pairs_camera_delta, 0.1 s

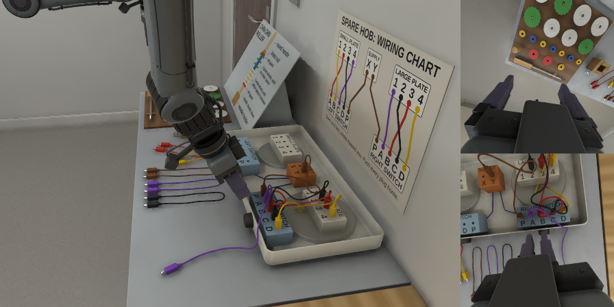R 22 73 777, 43 69 58, 26 52 -82, 17. L -257 -362 1258, -1 84 54, 40 49 -77, 94. Base. Camera 589, 1 -84 -54

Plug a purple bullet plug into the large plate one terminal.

R: position x=-30 y=+5 z=-24 rotation rx=-4.5 ry=-11.1 rz=+10.7 | L: position x=+0 y=+0 z=+0 rotation rx=+0.1 ry=+0.0 rz=+0.0 | base forward=+0 left=+0 turn_left=+0.0
